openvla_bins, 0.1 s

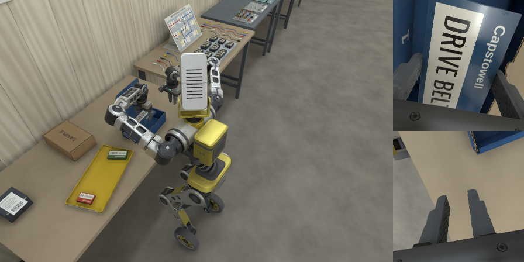R -151 -188 1613, -4 70 72, -83 -42 36, 24. L -328 -94 1584, -3 69 72, 90 33 -28, 83. Base. Camera 1199, 3 -70 -72

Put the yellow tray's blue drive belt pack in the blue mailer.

128 128 128 128 128 128 56 128 128 128 128 128 128 182 128 128 128
